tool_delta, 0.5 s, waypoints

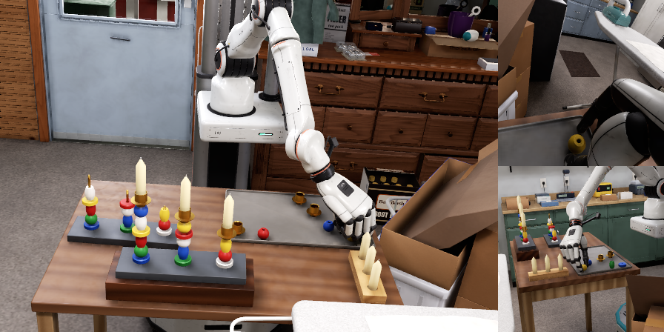R 352 846 1323, 16 97 19, 78 -1 -63, 23, tips 21 36 176, 22 98 178, 9 62 105, -14 57 94, -30 55 84. Camera 874, 4 45 89, 100 -8 0

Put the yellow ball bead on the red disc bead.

R500500500500500500488t500508500i500491500m500500500r500500500l500500500
